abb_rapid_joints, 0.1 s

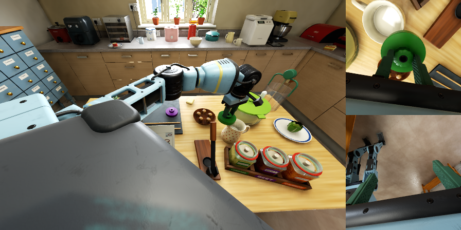R joints 17 103 9 116 -67 107 -151, 285 -460 351, -23 0 -97, 0 -100 0, 110. L joints 99 13 -88 54 -93 88 106, 604 119 196, -1 -1 -100, -91 42 1, 37. Torso joints 495. Base. Head 42 46. Camera 104 54 620, 52 46 -72, 67 -74 0
T_ROB_R: MoveAbsJ [16.6,103.2,8.7,116.2,-66.6,106.6,-151.4], vmax, fine, tool0;
T_ROB_R: g_MoveTo 110.0;
T_ROB_L: MoveAbsJ [99.2,13.1,-88.4,54.0,-92.7,88.5,105.7], vmax, fine, tool0;
T_ROB_L: g_MoveTo 37.1;
Set_torso [494.5];
Set_base [0.0,0.0,0.0];
Set_head [42.0,46.1];

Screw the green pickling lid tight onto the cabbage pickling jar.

T_ROB_R: MoveAbsJ [16.8,103.1,8.6,116.3,-66.6,106.7,-151.3], vmax, fine, tool0;
T_ROB_L: MoveAbsJ [99.5,5.5,-88.4,47.3,-93.2,88.4,114.6], vmax, fine, tool0;
T_ROB_L: g_MoveTo 28.8;
Set_head [41.9,46.1];
